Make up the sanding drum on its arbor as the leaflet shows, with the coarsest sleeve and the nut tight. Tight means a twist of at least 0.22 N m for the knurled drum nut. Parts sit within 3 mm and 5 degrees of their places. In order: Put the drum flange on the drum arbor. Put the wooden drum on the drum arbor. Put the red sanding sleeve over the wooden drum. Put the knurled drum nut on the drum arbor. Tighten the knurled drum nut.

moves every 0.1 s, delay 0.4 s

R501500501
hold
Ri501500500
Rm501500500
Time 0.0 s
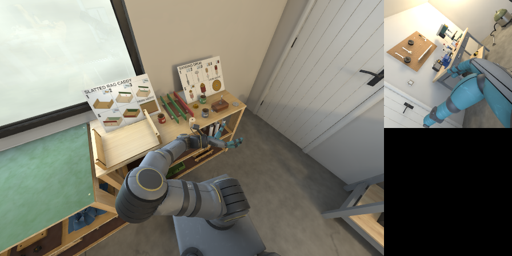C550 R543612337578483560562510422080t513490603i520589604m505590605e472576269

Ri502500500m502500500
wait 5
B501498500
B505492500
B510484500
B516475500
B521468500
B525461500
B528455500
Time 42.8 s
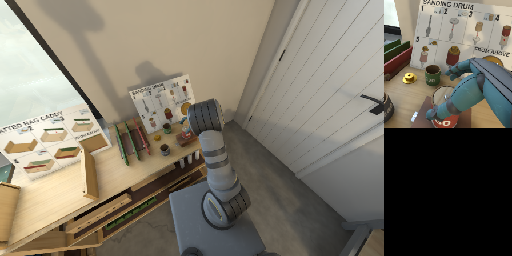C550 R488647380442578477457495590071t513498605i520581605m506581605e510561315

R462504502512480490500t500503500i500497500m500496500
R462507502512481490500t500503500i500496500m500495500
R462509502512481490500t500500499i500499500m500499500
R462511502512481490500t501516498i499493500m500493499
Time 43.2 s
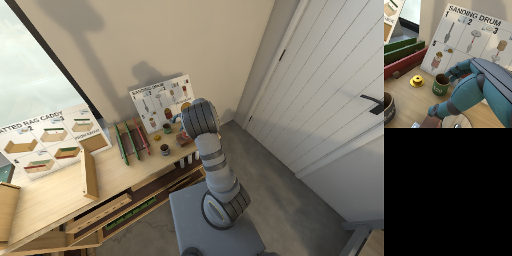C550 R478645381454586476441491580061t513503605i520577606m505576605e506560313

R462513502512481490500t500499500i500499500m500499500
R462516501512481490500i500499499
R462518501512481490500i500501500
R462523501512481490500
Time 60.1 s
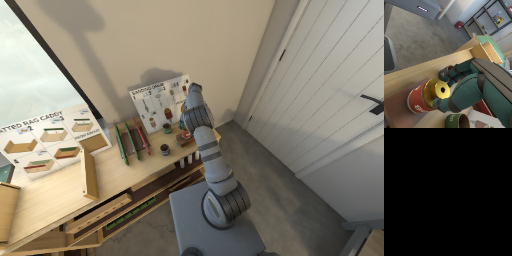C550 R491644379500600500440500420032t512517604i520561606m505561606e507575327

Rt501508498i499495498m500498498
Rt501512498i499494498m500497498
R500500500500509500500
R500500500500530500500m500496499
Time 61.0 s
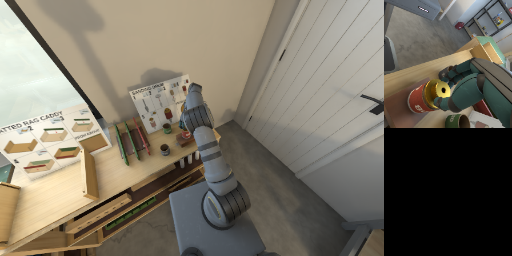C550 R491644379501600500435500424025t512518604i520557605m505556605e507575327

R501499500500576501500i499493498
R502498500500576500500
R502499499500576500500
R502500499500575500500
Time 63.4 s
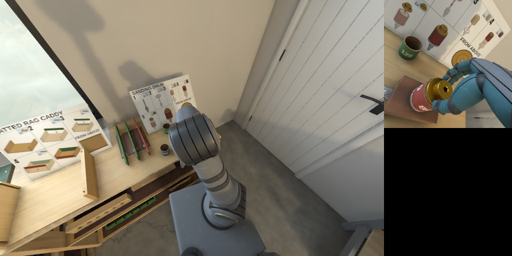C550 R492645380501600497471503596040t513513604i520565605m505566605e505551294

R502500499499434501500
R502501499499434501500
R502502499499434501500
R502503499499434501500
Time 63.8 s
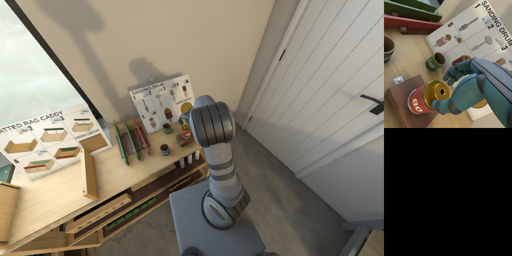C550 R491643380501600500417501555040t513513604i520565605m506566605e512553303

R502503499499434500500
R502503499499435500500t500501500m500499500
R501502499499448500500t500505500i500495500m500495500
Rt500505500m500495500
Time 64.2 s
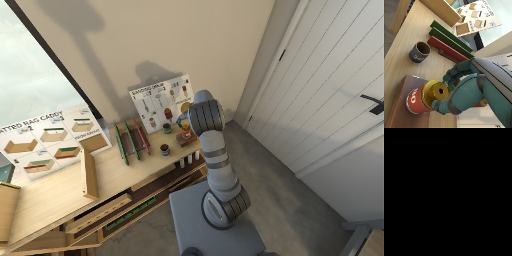C550 R491643380501600501401501486040t513513604i520565605m506566605e510561316

Rt500505500m500495500
Rt500504500i500496500m500495500
Rt500504500i500496500m500495500
Rt500501500i500496500m500495500
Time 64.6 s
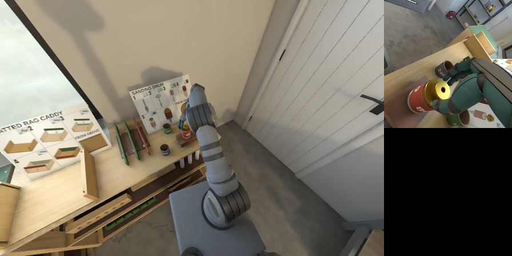C550 R491644379500600500428500431039t513513604i520565605m506565605e508573327

Ri500501500m500499499
Rt501506499i500499500m500498499
Rt501512497i499497499m500496498
Rt501513497i499495499m500495498
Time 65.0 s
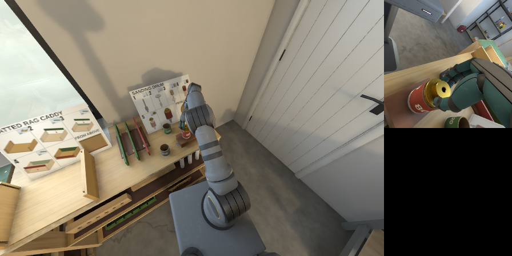C550 R491644379500600500442500418028t513518604i520559605m506558606e508575328

Ri499494499m499493498
R501499500500515500500
R500499501500537500500
R500499501500557500500m500494498
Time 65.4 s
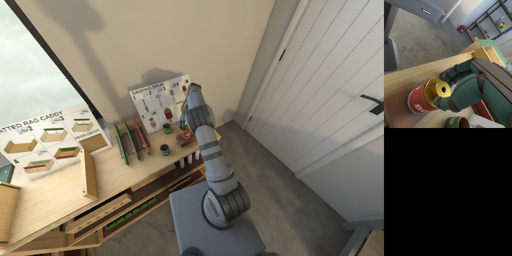C550 R491644379500600500442500418026t513519604i520559605m506558605e508575328

R500499501500569500500
R501499500500574500500
R501499500500576500500
R501499500500577500500
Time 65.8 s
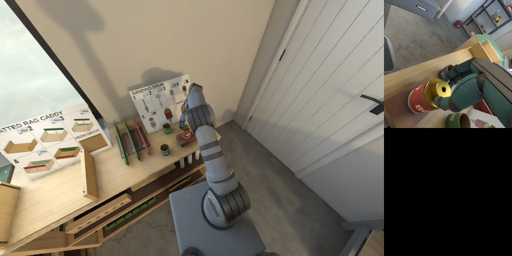C550 R491644379500600500432500426025t512520604i520558605m505557605e509573327

R501498500500577500500
R501498500500576500500
R501499500500574500500
R501500499500571500500e489488461
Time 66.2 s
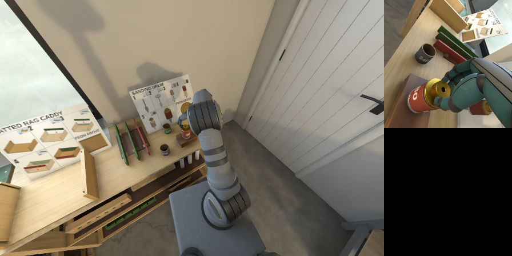C550 R491644380501600500401501484025t512519604i520558605m505557605e510561316

R501501499501566500500
R500501500501560500500t502510498i500496499m500496499
R499499502503543499500t501503500i500498500m500499500
R498497503503525499500t500499500i499500500m500501500
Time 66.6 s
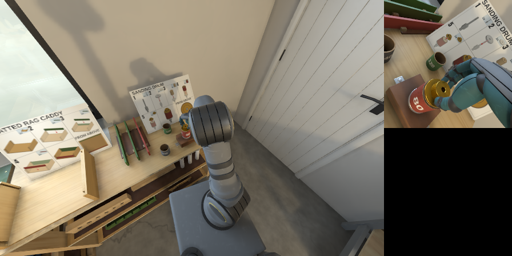C550 R491644380501600498429502570025t512520604i520558605m505557605e511552301

Rt500498500i499501500
Rt501498500i500502500m500502500
Rt501498500i500502500m500503500
Rt501496500i500505500m500507500
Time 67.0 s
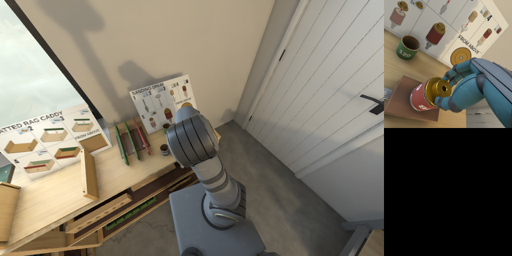C550 R492645379500600497487503599025t511520604i520559605m505557605e499553291

Rt501495500i500505500
R500500500t501497500m500505500
Rt501499500
R500500500500498500500
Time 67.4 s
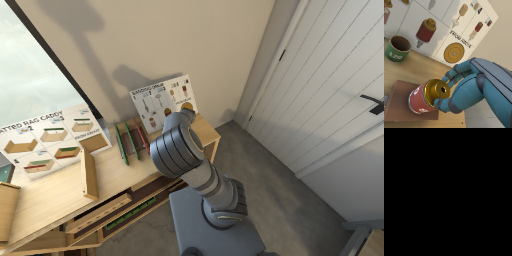C550 R492644380500600500497500600030t511517604i520560605m505558605e494556288

R501501500499486500500
R501501500499470500500
R501498501499456500500
R500494502501445501500
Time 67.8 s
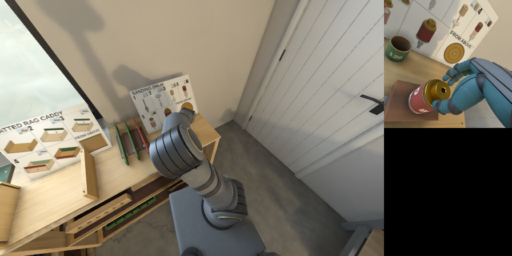C550 R491644380500600500497500600040t512513604i520565605m505566605e494556288

R499492502502439502500
R499493502502435502500m501499500
R500495501501434502500
R500498500500433502500
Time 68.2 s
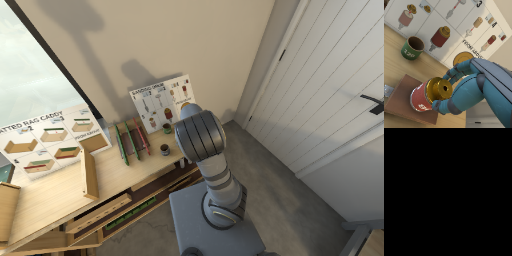C550 R492645380501600497466503594041t512513604i520566605m505566605e505551293

R501500499500433501500
R502501499499433501500
R502502499499434501500
R502502499498434500500
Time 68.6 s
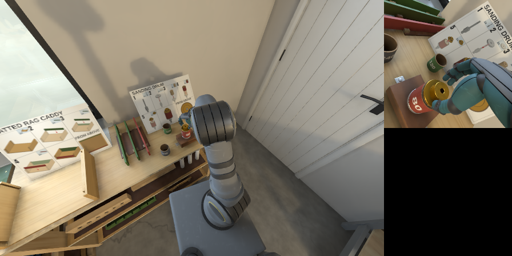C550 R491643380501600500414501551040t512513604i520566605m506566605e512552303

R502503499499434500500
R502503499499435500500
R501502499499444500500t500505500i500495500m500495500
hold
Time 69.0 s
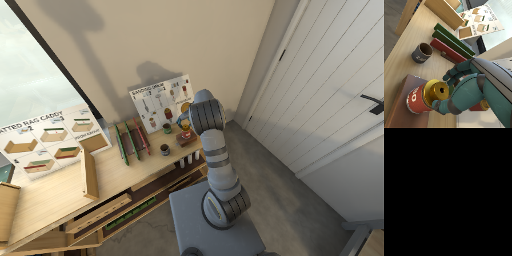C550 R491643380500600501402501481040t512513604i520566605m506565605e511561316

Ri500495500m500495500
Rt500504500i500494500m500495500
R501500500i500495500m500495500
Rt500503500i500494500m500495500
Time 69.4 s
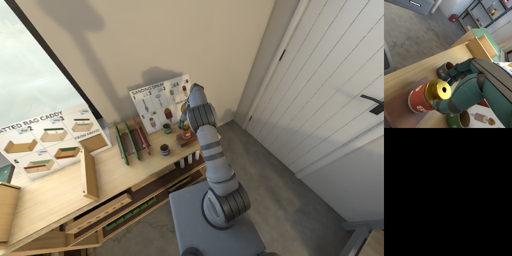C550 R491644379500600500431500428038t512514604i520565605m506564605e509573326

Rt500502500i500498500m500499500
Rt501507499i499497499m499498499
Rt501512497i499495498m499496498
R500500500500511500500t501513497
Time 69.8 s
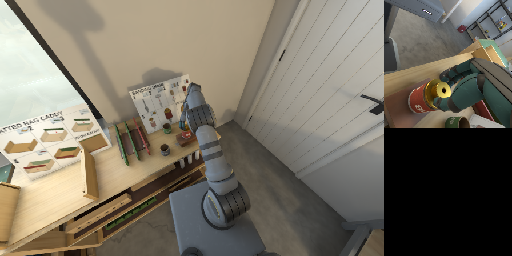C550 R491644379501600500443500418028t513518604i520558606m506558605e508575328

R500500500500532500500t501513497i499493498m500494498
R500500500500554500500
R500499501500568500500
R500499501500574500500
R501499501500576500500
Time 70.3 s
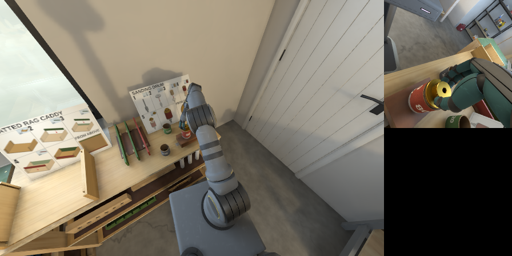C550 R491644379501600500438500421025t512519604i520557605m505557605e509575328

R501499501500576501500
R501499501500576500500
R502498500500575500500
R502499500500573500500
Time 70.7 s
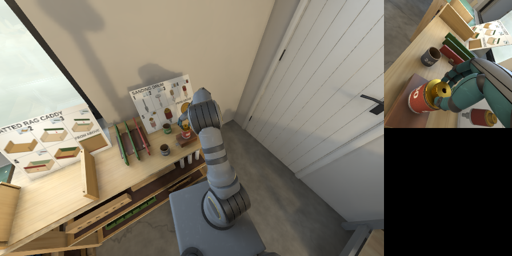C550 R491644380501600500402501480025t512519604i520557605m505557605e510565320

R502500499500570500500
R502501500501565500500
R501502500501560499500
R500500502502548499500t501507499i500496499m500497499
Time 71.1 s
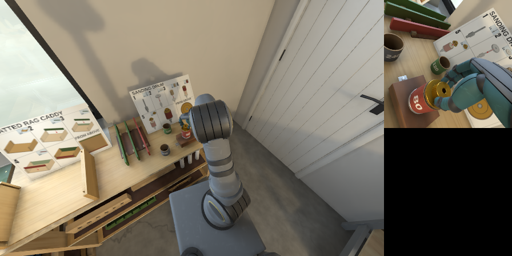C550 R491644380501600499419501559025t512519604i520557605m505557605e512554305

R499498502503531499500t500501500i500499500m500499500
Rt500499500i499500500m500501500
Rt501498500i499501500m500501500
Rt501498500i500502500m500502500
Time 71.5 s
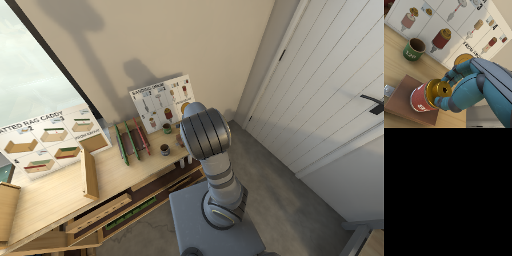C550 R492645380500600497470503595025t512520604i520557605m505557605e507551294

Rt501498500i500503500m500503500
Rt501495500i500507500m500507500
hold
Rt501498500
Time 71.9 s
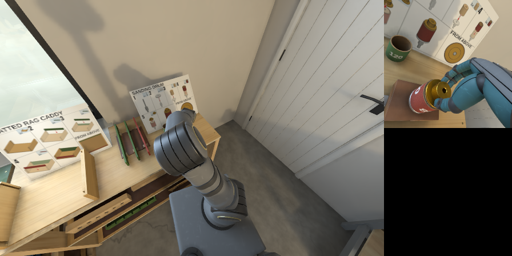C550 R492644380500600500497500600029t511517604i520558605m505558605e496555288

hold
R501501500499493500500
R501501500499477500500
R501499500499461500500e556481526
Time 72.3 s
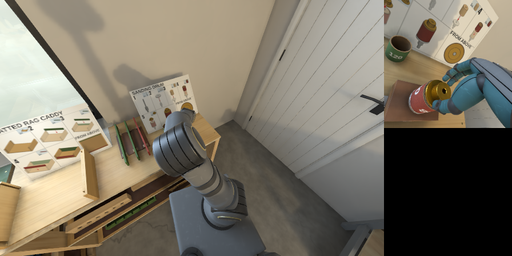C550 R491644380500600500496500600038t512513604i520564605m505564605e495555288

R501495502500448501500
R499494502501440501500
R498493502502436502500
R499495502502434502500
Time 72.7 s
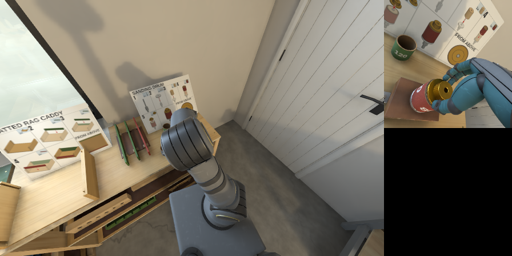C550 R492645380501600498484502599040t512513604i520566605m505565605e499553290

R500497501501434502500
R501499500500434501500
R501500499499434501500
R502502499499433501500
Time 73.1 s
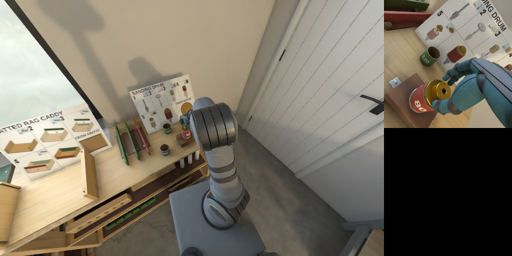C550 R491644380502600499429502571040t512513604i520566605m505566605e512551299

R502503499499434501500
R502503499499434500500
R502502499499434500500
R501502499499438500500t500503500i500497500m500497500
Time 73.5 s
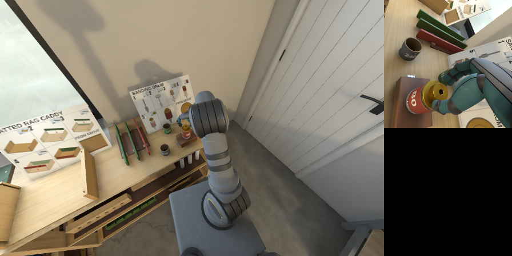C550 R491643380501600501401501515040t512513604i520566605m505566605e512557311

R502501499499456500500t500505500i500495500m500495500
Ri500495500m500495500
Rt500504500i500495500m500495500
R500500500500498500500t500504500i500495500m500495500
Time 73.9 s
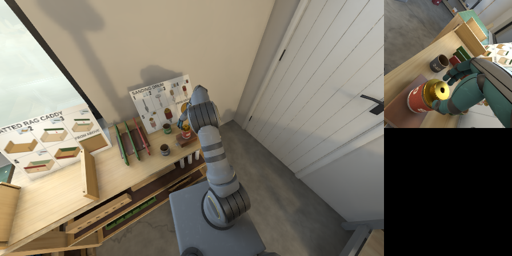C550 R491644380500600501421501438040t512513604i520566605m505566605e510569324

Ri500495500m500495500
Rt500499500i500499500m500499500
Rt501505499i500498499m500499499
Rt501510498i500496498m500497498
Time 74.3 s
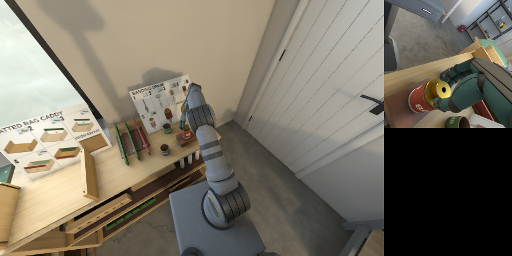C550 R491644379500600500443500418029t513518604i520560605m505559605e509575328

Rt501513497i499495498m500495498
hold
R501500500500504500500i499494499
R501500500500523500500m500495499
R500499500500545500500
R500499501500563500500t501511498
R500499501500572500500
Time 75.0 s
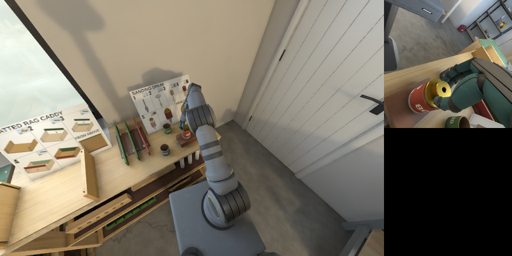C550 R491644379500600500442500418026t513519604i520558605m505558605e508575328

R500499501500575500500
R501499501500576500500
R501499501500576501500
R501499500500576501500
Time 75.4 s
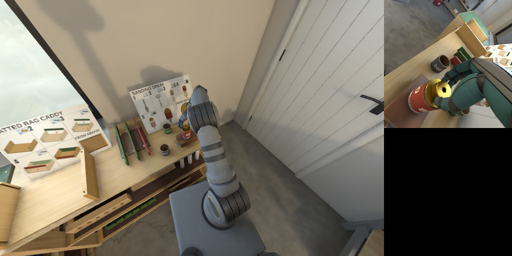C550 R491645380501600500412501453025t512519604i520557605m505557605e510569324

R502499500500575500500
R502499499500572500500t504512497
R502500499500567499500
R501502500500561500500
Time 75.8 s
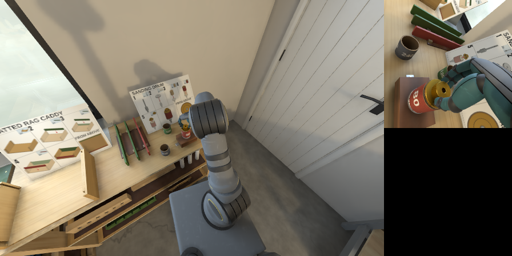C550 R491644380501600500406501533025t511519604i520557605m505557605e511557311

R500501502502554500500t502508499i499496500m500496499
R499499502503538499500t500502500i500498500m500498500
R498497503503522499500t499499500i500499500m500501500
Rt500498500i500501500
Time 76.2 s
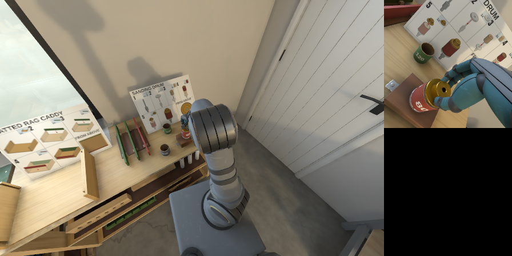C550 R492645380501600498449502586025t512520604i520557605m505557605e511550297

Rt500498500i500502500m500502500
R500499501t500498500i500503500m500503500
Rt500495500i500506500m500507500
Rt501495500
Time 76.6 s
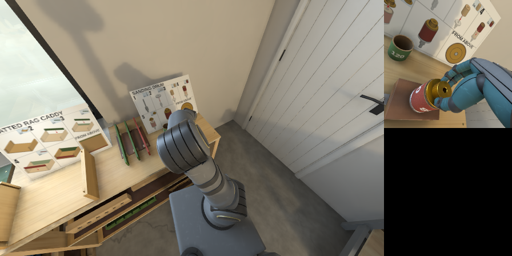C550 R492645380500600499494501600027t511518604i521558606m505558605e497554289

Rt501498500
hold
R501500500499497500500i499501500
R501501500499483500500
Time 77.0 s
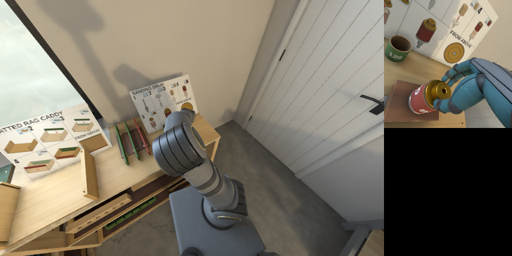C550 R492645380500600500497500600036t511514604i521563606m505563605e495555288

R501500500499467500500e551482523
R501497501500452500500
R500493502501443501500
R498493502502437502500
R499494502502435502500
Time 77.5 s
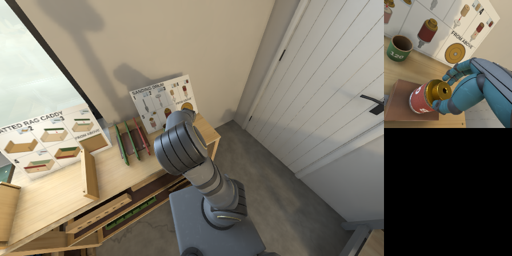C550 R492645380500600499493501600040t512513604i520565606m505566605e497554290

R499496501501434502500
R500498500500434502500
R501500499499433501500
R502501499499433501500
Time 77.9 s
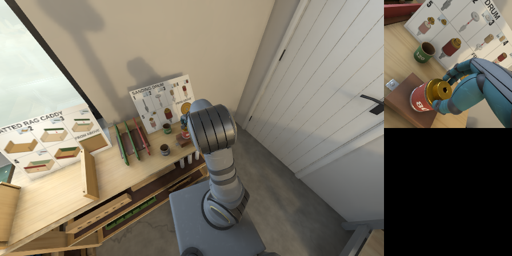C550 R491644380502600498441502581040t512513604i520566606m505566605e512550298

R502502499499434501500
R502503499499434501500
R502503499499434500500
R502503499499435500500i500499500
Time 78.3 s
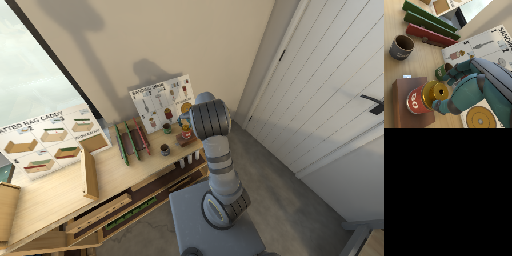C550 R491643380501600501403501523040t512513604i520566606m505566605e512556310

R502502499499448500500t501505500i500494500m500495500
hold
Ri500494500m500495500
Rt500504500i500494500m500495500
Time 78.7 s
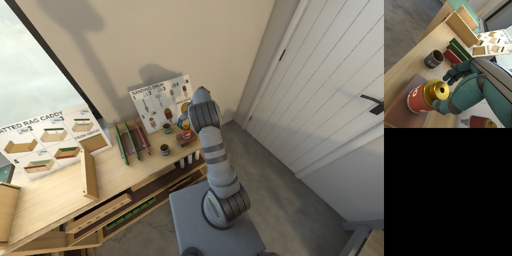C550 R491644380500600501412500452040t512513604i520566606m505566605e510567323

Ri500494500m500495500
Rt500499500i500499499m500495500
Ri500500499m500495500
Rt500504499i500495499m500499499
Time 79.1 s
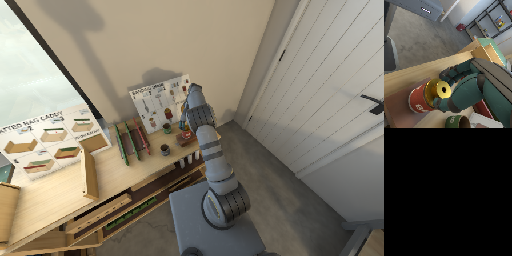C550 R491645379500600500442500419030t513517604i520560606m505561605e509575328

Rt501510498i500493499m500498498
Rt501508499i500495499m500500499
Rt501508499m500498499
R500499500500515500500t501508499i499495499
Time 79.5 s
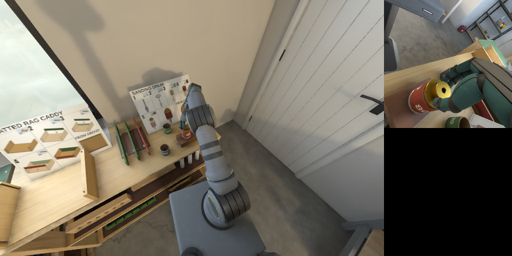C550 R491645379500600500443500418028t513516604i520558605m505556606e509575328

R500499501500537500500t501509499i499494499m500497499
R500499501500557500500
R500499501500569500500
R500499501500574500500
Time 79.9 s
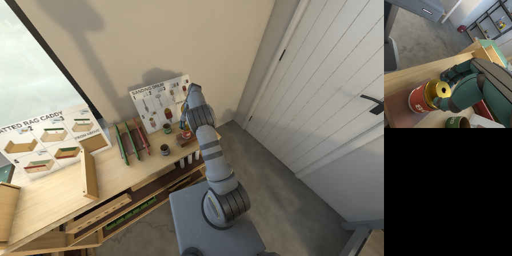C550 R491645379500600500442500418026t513518604i521557605m505557605e509575328

R501500501500576500500t502510498i499493498
R501499501500577500500t502512497m500496499
R501499500500577500500t503513497i498493498
R502498500500576500500
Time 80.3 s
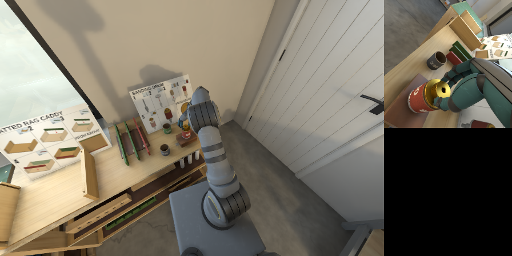C550 R491645380500600500407500464026t512518604i521556606m506557605e510567323

R502499500500574500500
R502500499500570500500
R501501499500564500500
R500502500501559500500t503511498
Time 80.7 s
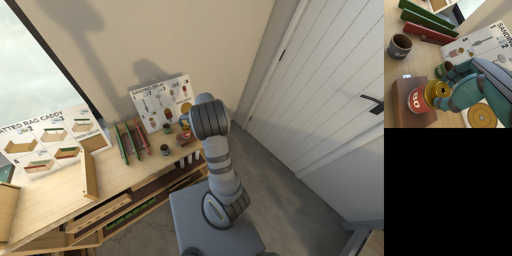C550 R491645380501600500411501545025t512518604i520556605m506556605e511555308

R499500502502544500500t501505499i500496499m500498499
R498498502503527499500t500499500i500499500m500499500
Rt500498500i500501500m500501500
Rt501498500i500502500m500502500
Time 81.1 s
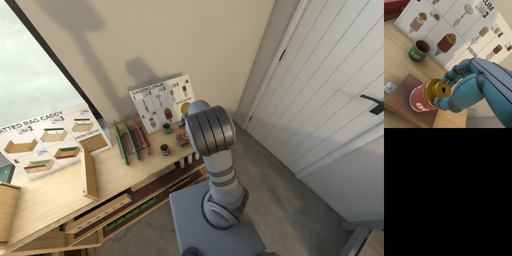C550 R492645380500600497459503591025t512519604i520557605m506557605e510550296

Rt501498500i500503500m500502500
Rt501497500i500504500m500504500
Rt500495500i500507500m500507500
Rt500497500
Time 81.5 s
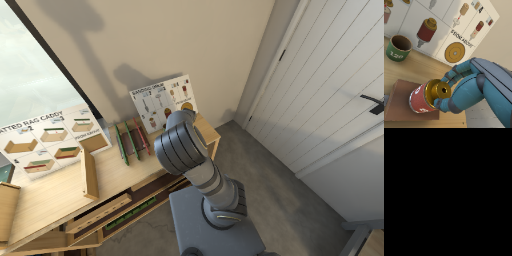C550 R492645380499600499496501600028t511516604i520557606m506557605e496555289

Rt500499500
R501500501500499500500t501501500
R501501500499488500500
R501500500499472500500e546482521
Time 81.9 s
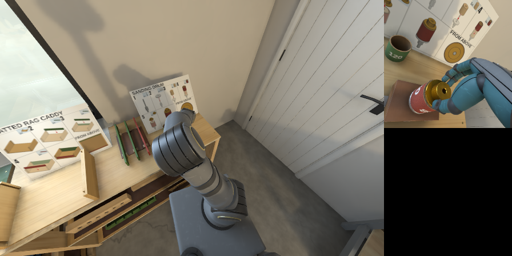C550 R491645380500600500497500600036t512513604i520562606m506562605e495555288

R501498500499456500500
R501494502501445501500
R499492502502438501500
R499493502502435502500
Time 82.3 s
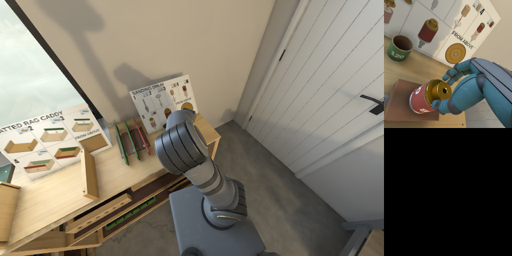C550 R492645380500600499495501600040t513513604i520566606m506566605e496555289

R499495501501434502500
R500497501500434502500
R501499500500434502500
R501501499499434501500
